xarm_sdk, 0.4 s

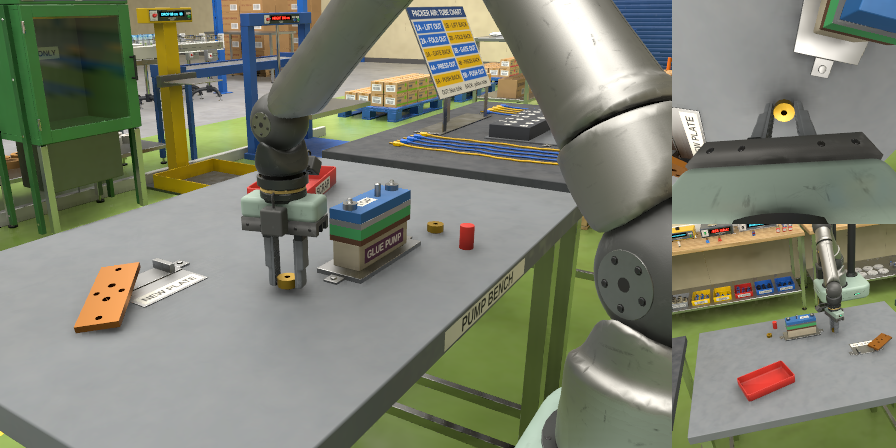R 537 -160 20, -1 0 -100, -96 -26 1, 29. Base. Camera 6 487 383, 54 -78 -32, -83 -56 -1
arm.set_servo_cartesian([536.9, -159.6, 20.1, 179.6, -0.1, -74.8])
arm.set_gripper_position(221)
base.move(0.0, 0.0, 0.0)

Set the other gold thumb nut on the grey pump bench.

arm.set_servo_cartesian([537.0, -158.9, 15.0, 179.7, -0.1, -74.8])
arm.set_gripper_position(0)
